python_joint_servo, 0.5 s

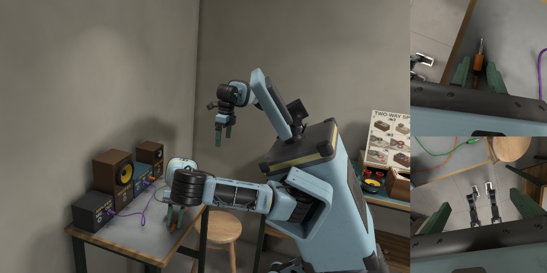R joints 154 20 -89 95 -57 99 -102, 429 -47 271, 0 0 -100, 0 -100 0, 110. L joints 135 35 -116 104 91 -100 168, 484 275 16, -11 49 -87, 97 23 0, 32. Torso joints 356. Camera 16 1095 742, 38 -86 -36, -90 -42 6
right.servo_j([2.688, 0.346, -1.551, 1.658, -1.002, 1.728, -1.777])
right.gripper.move(0.110)
left.servo_j([2.356, 0.619, -2.023, 1.810, 1.594, -1.741, 2.934])
left.gripper.move(0.032)
torso.move(0.356)

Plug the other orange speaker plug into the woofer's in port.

left.gripper.move(0.000)
